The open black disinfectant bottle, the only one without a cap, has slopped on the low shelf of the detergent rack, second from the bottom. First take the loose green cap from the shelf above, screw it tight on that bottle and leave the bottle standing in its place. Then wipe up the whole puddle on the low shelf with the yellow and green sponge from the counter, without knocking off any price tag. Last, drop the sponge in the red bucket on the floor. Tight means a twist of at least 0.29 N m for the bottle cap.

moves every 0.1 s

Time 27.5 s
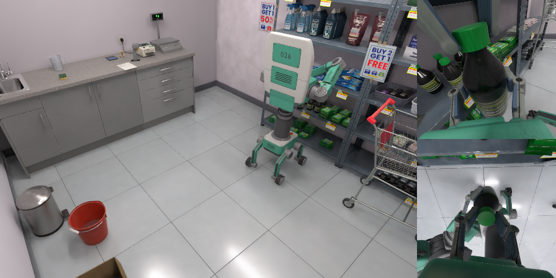C535 R744808889500600500539500408033e788706834 L747828888597522490489500401059e676763957

R500499498500518500500
R500499498500512500500
R500499498500508500500
R500499498500505500500
hold
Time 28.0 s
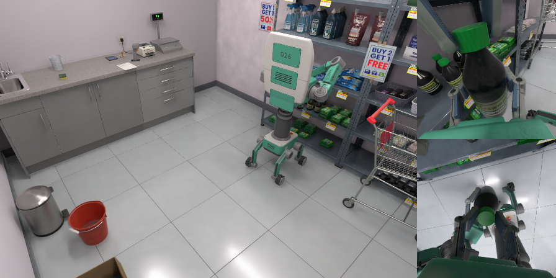C535 R744808889500600500524500403033e786704834 L747828888597522488488500401059e676763957

hold
R500499499500502500513
hold
hold
hold
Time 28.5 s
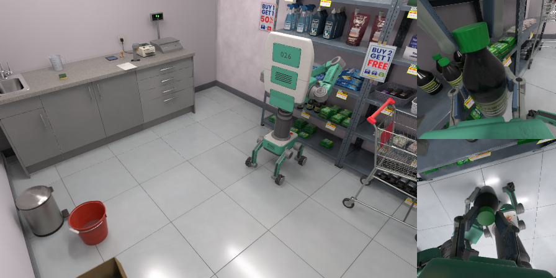C535 R744808889500600500523500403042e786704834 L747828889597521489489500401059e676762957

hold
hold
R500497499500500500500
R500489499
R500478499500500500540
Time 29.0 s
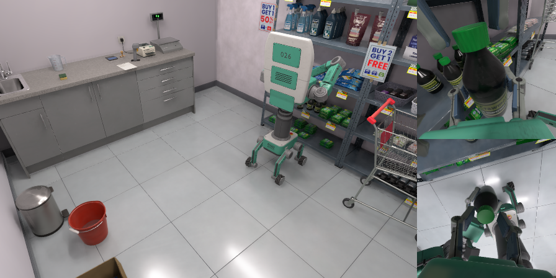C535 R744805889500600500522500403046e786703833 L747828889597522490490500401059e676763957

R502464497501499499540
R505455494502496497540 L500498500
R509456489505492494537 L500499507500498500500
R513462485507489491500 L502500517500494501500
R515466483508487490500 L507503530500490501500
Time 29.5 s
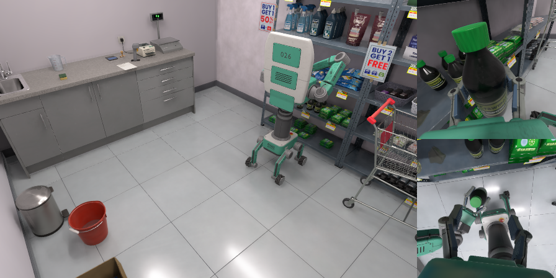C535 R749785884509599509535505406087e786690821 L748828894597522495495500400059e674763958

R515468482508486490500 L512505540500486500500
R516469482509486489500 L515507546500484500500
R516469482509487489500 L517507549501484500500
R515469482508487489500 L515505549501486500500
R516469482508487489500 L513505550500488500500
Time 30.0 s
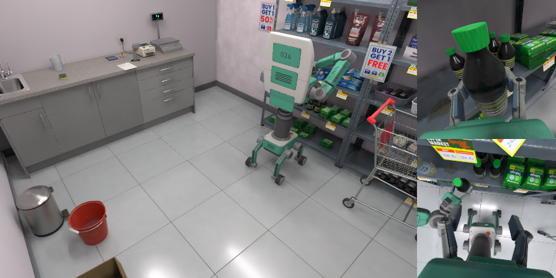C535 R757769875524593529559510420088e786678800 L756833919595522521522500402059e670764959

R516469483508487490500 L509505551500490500500e492494504
R515469483508487490500 L507504552500491500500
R515469482508486489500 L505504552500492500500
R515469482509486489500 L504504552500493500500
R515469482509487490500e516510455 L505504551500494500500
